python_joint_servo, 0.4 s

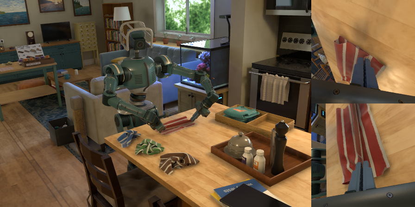R joints 78 35 -94 63 136 -79 119, 503 -132 35, -34 67 -66, 88 -2 -47, 3. L joints 79 27 -92 57 125 -88 -59, 505 118 28, -43 -48 -77, 88 -3 -47, 2. Torso joints 461. Base. Camera 1977 -1176 843, -78 53 -33, 57 82 -5
right.servo_j([1.359, 0.614, -1.643, 1.093, 2.371, -1.387, 2.070])
right.gripper.move(0.003)
left.servo_j([1.377, 0.465, -1.612, 0.989, 2.173, -1.538, -1.023])
left.gripper.move(0.002)
torso.move(0.461)
base.move(0.000, 0.000, 0.000)

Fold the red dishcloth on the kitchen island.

right.servo_j([1.347, 0.584, -1.645, 1.038, 2.370, -1.408, 2.056])
right.gripper.move(0.005)
left.servo_j([1.365, 0.439, -1.611, 0.934, 2.176, -1.558, -1.047])
left.gripper.move(0.000)
